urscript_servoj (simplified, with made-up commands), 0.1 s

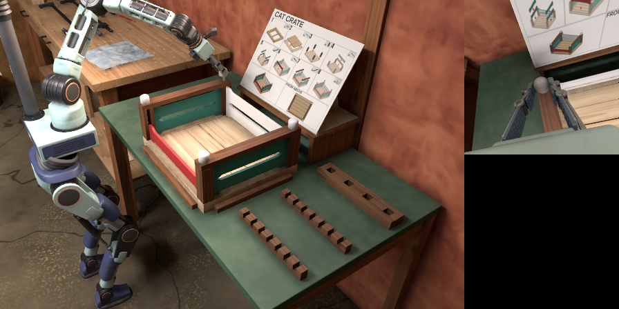R joints 146 -40 102 99 77 56 -68, 646 -158 258, 62 0 -78, 0 -100 0, 33. Torso joints 364. Base. Camera -226 -1555 1001, 45 68 -58, 83 -55 0
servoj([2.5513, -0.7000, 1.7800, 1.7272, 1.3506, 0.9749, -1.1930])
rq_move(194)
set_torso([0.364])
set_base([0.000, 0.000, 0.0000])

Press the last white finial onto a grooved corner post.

servoj([2.5561, -0.7026, 1.7839, 1.7245, 1.3535, 0.9754, -1.1941])
rq_move(255)
